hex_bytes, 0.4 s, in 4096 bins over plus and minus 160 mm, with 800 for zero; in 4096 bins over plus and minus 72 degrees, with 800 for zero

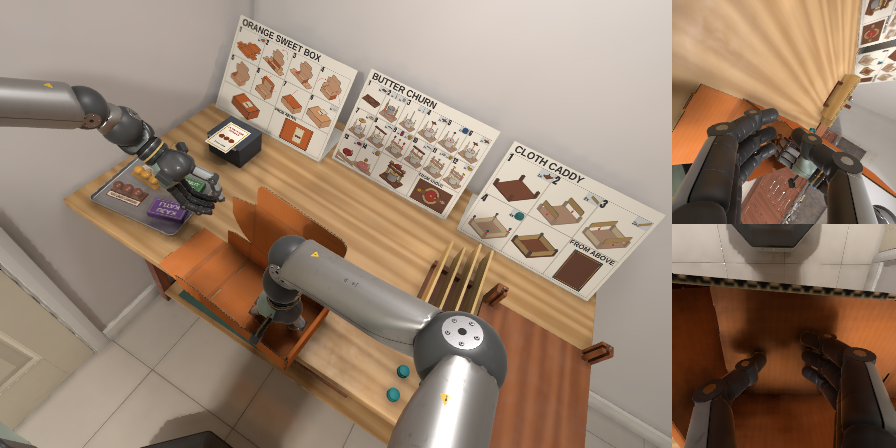R 20 806 317, 1 100 10, -91 -3 42, 40, tips 0 -29 145, 23 27 146, 0 28 146, -23 28 147. L -161 686 544, 73 66 -16, 68 -73 12, 16, tips 0 17 145, 23 -15 147, 0 -16 147, -23 -15 147. Base. Camera 828, 15 79 59, 98 -19 0

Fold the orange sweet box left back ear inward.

80280182E8067FF800AFD800800800800800800800800800800800800A0A7D78BA79F819B9EEFE8007E67ED80080D7FE80081B7FE80080D7FE800800800
